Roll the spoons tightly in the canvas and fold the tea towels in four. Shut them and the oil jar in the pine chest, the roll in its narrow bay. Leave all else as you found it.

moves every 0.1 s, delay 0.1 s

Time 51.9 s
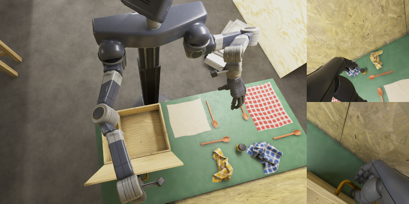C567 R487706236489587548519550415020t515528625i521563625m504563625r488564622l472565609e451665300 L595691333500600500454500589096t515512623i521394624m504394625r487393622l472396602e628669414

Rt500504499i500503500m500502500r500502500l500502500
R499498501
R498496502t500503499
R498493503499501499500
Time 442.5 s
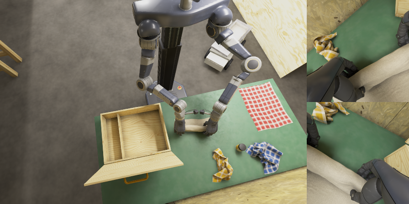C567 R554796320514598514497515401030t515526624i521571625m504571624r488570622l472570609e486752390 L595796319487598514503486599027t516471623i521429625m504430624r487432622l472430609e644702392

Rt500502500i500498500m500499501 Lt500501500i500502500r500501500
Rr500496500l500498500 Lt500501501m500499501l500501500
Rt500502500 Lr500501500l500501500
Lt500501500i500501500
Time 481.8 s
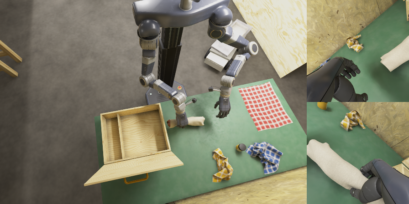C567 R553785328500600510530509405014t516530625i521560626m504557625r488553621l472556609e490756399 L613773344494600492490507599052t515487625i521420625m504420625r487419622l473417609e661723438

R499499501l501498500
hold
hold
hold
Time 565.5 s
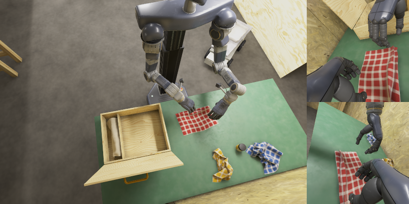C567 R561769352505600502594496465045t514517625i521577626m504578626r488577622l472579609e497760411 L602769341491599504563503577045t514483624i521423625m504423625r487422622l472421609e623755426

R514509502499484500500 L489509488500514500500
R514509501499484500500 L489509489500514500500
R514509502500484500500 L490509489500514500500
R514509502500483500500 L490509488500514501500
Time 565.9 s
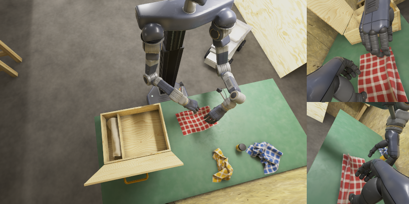C567 R567773352504600502599496490045t514517625i521577626m504578626r488577622l472579609e496759404 L597773335492599506578503562045t514483624i521423625m504423625r487422622l472421609e627752418

R513510501499483500500 L489510488500514501500
R513511501499484500500 L490511489500514500500
R512513502499486500500 L491514492500512500500
R510516502499488500500 L491517494500510500500
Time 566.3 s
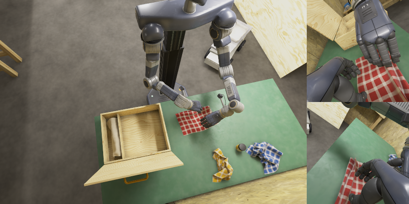C567 R574779352503600502599497517045t514517625i521577626m504578626r488577622l472579609e498757394 L593779330493599509591503542046t514483624i521423625m504423625r487422622l472421609e628746408

R508520502500491499500 L491520496499507500500
R507523501500494499500 L492523497499504500500
R506525501500496500500 L493526499500503500500
R506525500499496500500 L494526499500503500500
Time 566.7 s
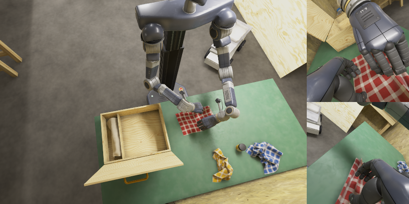C567 R577788353503600503596497527045t514517625i521577626m504578626r488577622l472580609e498757393 L590788328493599509594503535046t514483624i521423625m504423625r487422622l472421609e626745405

R504520500499496500500 L495521499
R503514501 L497514500499502500500
R501507501500499500500 L498507501e501497497
hold
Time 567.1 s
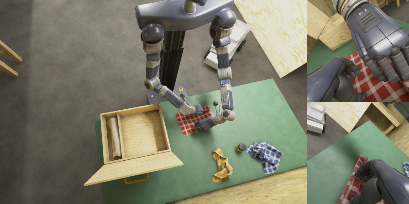C567 R579796352502600502595497531045t514517625i521577626m504578626r488577622l472579609e499757392 L588796327494599509595503532046t514483624i521423625m504423625r487422622l472421609e624745404

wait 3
Rm500500499
R500499502
L499499502
hold
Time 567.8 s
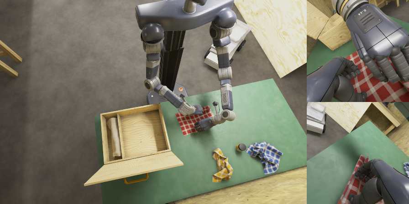C567 R579796353502600502595497531045t514517625i521577626m504577625r488577622l472580609e499756392 L588797327494599509595503532046t514483624i521423625m504423625r487422622l472421609e625745404

hold
L500499501
hold
R499501500 L500500501
R499502501 L500501501
R500503501 L499502501
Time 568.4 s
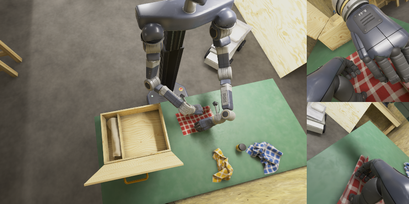C567 R578796353502600503595497531045t514517625i521577626m504577625r488577622l472579609e499756392 L588797328494599509595503532046t514483624i521423625m504423625r487422622l472421609e625745404

R500503501m500500501 L499501501
R500502501
R500501501 L500501501
R500501501
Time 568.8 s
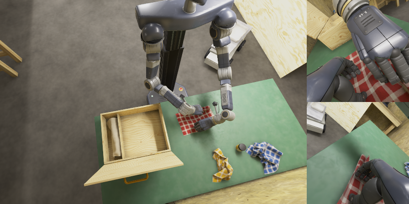C567 R579797353502600502595497531045t514517625i521577626m504578625r488577622l472580609e499756392 L588797328494599509595503532046t514483624i521423625m504423625r487422622l472421609e625745404

R499501501 L499501502
R499501501
Rt501499500 Lt501501500
hold
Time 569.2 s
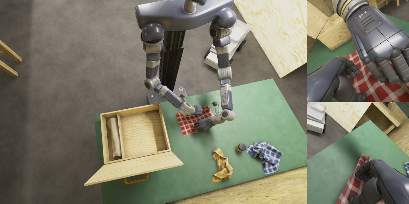C567 R579798353502600502595497531046t515517624i521577626m504577626r488577622l472580609e499756392 L588798328494599508595503532046t514483624i521423625m504423625r487422622l472421609e625745404

hold
R500501501
R500502501 L500501501
Lt502501501
R499503501
Rt501499500 L499502501
hold
Rt501505499i500497499m500498499r500494500l500494500 L500502502t501495500i500502500m500501500r500506500l500506500
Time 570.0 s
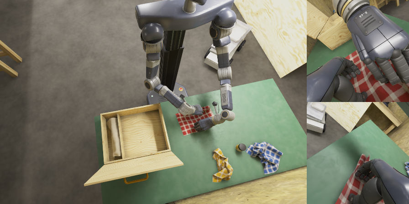C567 R579798352502600502595497531046t515517624i521577626m504577626r488577622l472579609e499756392 L587798327494599508595503532046t515484625i521423625m504423625r487422622l472421609e625745404

Rt501515498i500492499m500495499 Lt501486497i500507499m500504499
Rt502524495i500487498m500493498 Lt502477495i499511498m500506499
R500503502t502524495i500488498m500493499r500497500l500497500 Li499510498m500506499r500503500l500503500
Rt501516496i500490498m500493499r500495500l500495500 Li500507499m500506499r500504500l500504500
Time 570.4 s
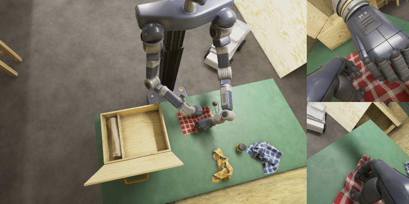C567 R579798353502600502595497531016t517537620i521566624m504571624r488571622l472573609e499756392 L588798328494599509595503532019t517464621i521433624m504428624r487429621l472427609e625745404

Rt500503500i500496500r500494500l500494500 L500501501t498515503i500494502m500499501r500498500l500498500
R499502501t499495503i500499501m500497501r500494500l500494500 Lt498518504
R500499501m500498501r500495500l500495500 L500499501m500496502r500496500
Ri500499501m500498501r500496500l500496500 Lt499509502m500496502
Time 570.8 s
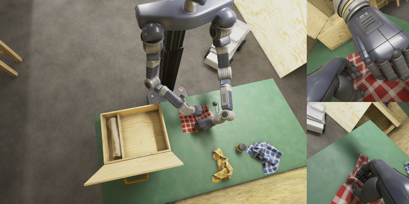C567 R579798353503600502595497531010t516539621i521562624m504566624r488565622l472567610e499756393 L588798328493599508595504532030t515474623i521428625m504429625r487427622l472425609e625745404

Rt500501500i500498500m500497500r500496500l500496500 Lt500507501
Ri500497500m500497500r500497500 Lt500507501m500497501
Rm500497500r500497500l500497500
Rt500499500i500499500 Lt499507501
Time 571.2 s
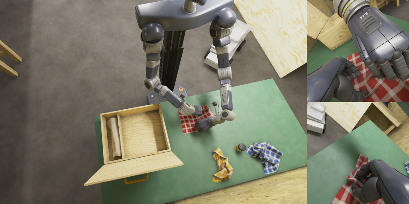C567 R579798353502600502595497531008t516538622i521560624m504563624r488560622l472562610e499756393 L587798328494599508595503532036t515478624i521427626m504427626r487426622l472425609e625745404

R499501500t500499501 Lt500501500i500502500m500501500r500506500l500505500
R499502501t500497501i500501500r500501500l500501500 L500502501t500489498i500507499m500504499r500507500l500506500
Rt499494502i500503501m500501501r500504500l500504500 Lt502478494i500513497m500507498
Rt499492502i500504501m500502501r500505500l500505500 Lt502473492i500514496m500508498r500503500l501503500
R499503500m500501501 Lt502478492i500512496m500508498r500503500l501503500
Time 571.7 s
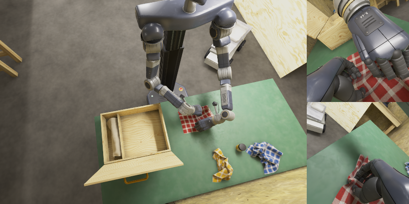C567 R579798353503600502595497531009t516537622i521560624m504562624r488560622l472562610e499756393 L588798328494599508595503532023t516469623i521434625m504430625r487433622l472430609e625745404

Rt499492502i500503501 L499501501t501490497i500506499r500504500l500504500
R499503501t499491502 Lt500500501i500502500m500503500r500504500l500505500
Rm500501501 L500501501t499504503i500501501m500501501r500504500l500504500
R499503501t499491503i500502501 L500502501t499507503i500500501r500503500l500504500
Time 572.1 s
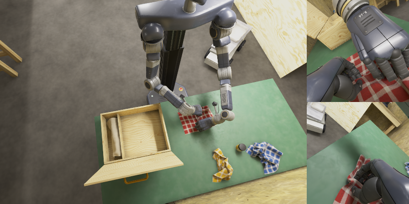C567 R579798353503600502595497531013t515534623i521563625m504563625r488564622l472566610e499756392 L587798328494599508595503532001t517455619i521441623m504437623r488437621l472435609e624745404

R499502501t499491503 Lt499508503i500499501r500503500l500503500
Rt500496501i500499500m499500500r500496500l501496500 Lt499506502m500500501
Rt500504498i500494498m500497499r500492500l501492500 Lt499506502i500497501m500499501r500499500l500499500
Rt501507498i500493498m500496499 Lt499508502i500495501m500497502r500495500l500494500
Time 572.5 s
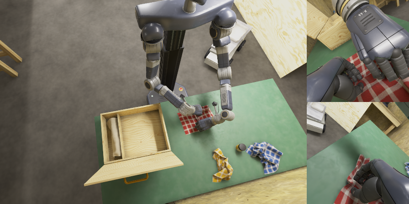C567 R579798353502600502595497531015t515533624i521563626m504563625r488562622l472564610e499756392 L587798328493599508595504532009t516462622i521440624m504438624r487440622l472439609e624745404

Rt500504499i500496499 Lt499510502i500494501m500496502r500494500l500493500
Rm500499500 Lt499510502r500494500
Rt500499500i500501500 Lt499510502m500495502r500497500
R500502501 Lt499510502m500495502l500499500
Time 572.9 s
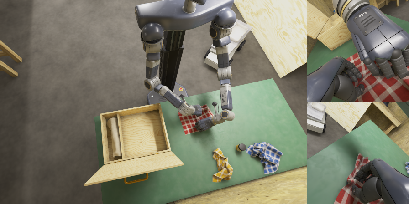C567 R579798353502600502595497531008t515536623i521559625m504560625r488556622l473558610e499756393 L587798328493599508595504532017t516467623i521434625m504437624r488434621l472432609e624745404

Rt500498501 L501502501t499511502m500494502
R500503501 Lt499511502
Rt500497501i500501501 Lt499510502
Rm500501501 L500502502t499503501i500501500m500499501r500505500l500504500
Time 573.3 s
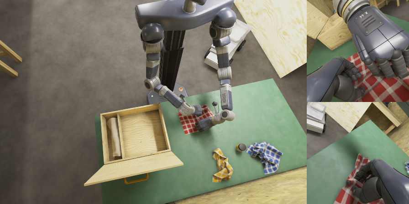C567 R579798353502600502595497531008t515536623i521559624m504560625r488556622l473558610e499756392 L587798327494599508595504532023t515471624i521434625m504434625r487433621l472432609e624745404

Ri500501501r500502500l500502500 Lt501490497i500506498m500503499r500506500l500506500
Rt500496501i500502500r500504500l500505500 L501502501t502479493i500511497m500506498
Rm500502500r500506500l500506500 Lt503475491i500512496m500507497
R499502501r500504500l500504500 L500501501t502478491i500511497m500507498
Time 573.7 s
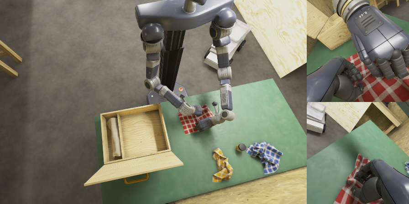C567 R579798353502600502595497531009t516536623i521559625m504560625r488559622l473561610e499756392 L587798328494599508595503532005t516459620i521442623m504437624r488439621l472437609e624745404

Rt499496502i500502501m500502501 L500501501t502484493i499510497m500507498r500502500l500501500
Rt500498501r500496500l500496500 Ll500502500
R500503501t500503500i500498500m500498500r500495500l500495500 L500502501t501489495i499510497m500506499r500503500l500503500
Rt501508497i500494498m500496499r500494500l500494500 Lt501493498i500507498m500504500r500503500l500503500
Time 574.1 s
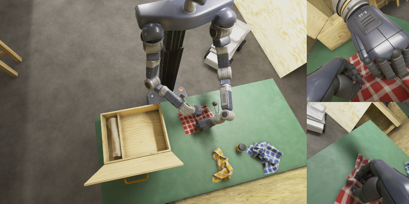C567 R579798353502600502595497531009t516536623i521561625m504561625r488559622l473561610e499756392 L587798328493599508595504532000t516454619i520442624m504440624r488441621l472439609e624745404

Rt500506498i500496498m500497499 Lt500499500i500505499m500503500
Rt500503499i500498499 Lt500499501i500504499r500502500l500502500
Lt500500501m500502500
Rt501508498i500496499m500498500 Lt501494498i500507498m500503499r500501500
Rt502518493i499490497m500495498 Lt502482491i500512495m500507498r500501500l501501500
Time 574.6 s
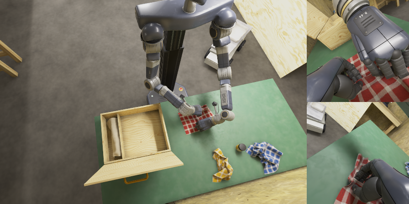C567 R579798353502600502595497531004t516539622i521558624m504559624r488555622l473557610e499756392 L587798328493599508595504532001t516458622i520442624m504441624r488444621l472442609e624745404

Rt503527487i499485494m500492497 Lt503476487i500515493m500508497r500501500
Rt503526487i499485494r500499500l500499500 L501503502i499515494
Rm501492497
Rt503525487i500484494m501492497r500498500l500498500 Li499516494r500501500l500501500
Rt503526486m501491496 L501503501t504478488m501508497
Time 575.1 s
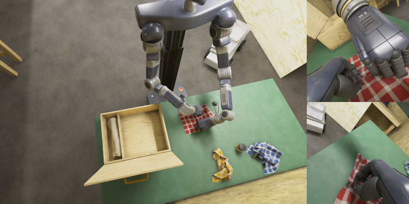C567 R579798353503600502595497531000t516543622i520557624m504557624r488555622l473557610e499756392 L587798328493599508595504532000t515455621i520442624m503441624r488445621l473443609e624745404

Ri499483493 Li500517493m501509497
Rr500499500l500499500 Lt503477488r500501500l500501500
R499501502 L501502502
R499497501t503526486 L501498502
R500493501m500491496 L501493501r500501500
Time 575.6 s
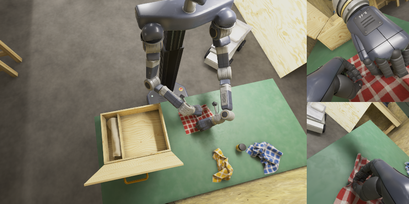C567 R579798353502600502595497531000t516543622i521557625m504557624r488553622l472555610e499756392 L587798328493599508595504532000t516455621i521442625m504442624r488446621l473444609e625745404

R500487501 L500487500m501509497l500501500
R500482501i499482493r500499500 L500482500t503477488i499518493
R500480501t503526486l500499500 L500480501m500507497r500501500
R500480502 L500480501t503477488m500508497l500501500
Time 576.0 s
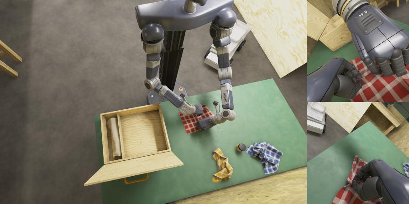C567 R579792353502600502595497531000t517544622i522557625m503555624r488552622l472555610e499756391 L588792328494599509595503532000t516454621i520443625m504444624r488447621l473445609e625744404

R499481501t503526486m501492497 L499481500t503476487
R499482501i497482492r500499500 L499482500i501519492r500501500
R500482501 L500482500l500501500
R500483501t503526486l500499500 L500482500m501507497
